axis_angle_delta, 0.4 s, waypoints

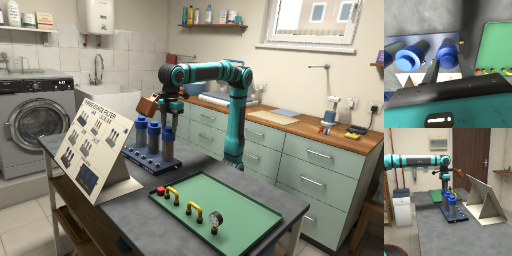R 492 405 1040, 0 0 -100, -75 66 0, 46. Base. Camera 528 1410 1378, -13 -94 -31, -99 11 7

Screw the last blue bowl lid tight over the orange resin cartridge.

position: 0.0 0.0 0.0; rotation: 0.00 0.00 1.00 58.9
base: 0.0 0.0 0.0
